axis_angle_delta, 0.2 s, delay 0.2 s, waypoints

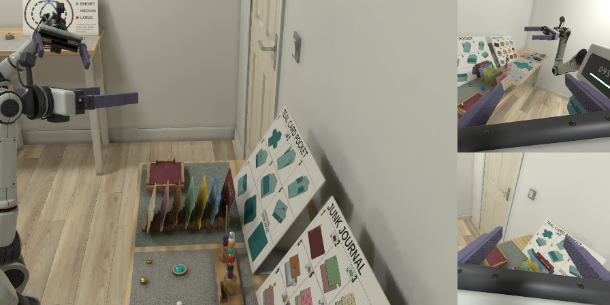R 375 -380 410, 94 29 -20, 33 -93 18, 128. L 390 104 350, -15 -98 -16, -92 8 38, 128. Base. Camera 32 -1450 865, 46 75 -48, 86 -51 2

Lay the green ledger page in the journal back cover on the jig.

base: 0.0 0.0 -1.3
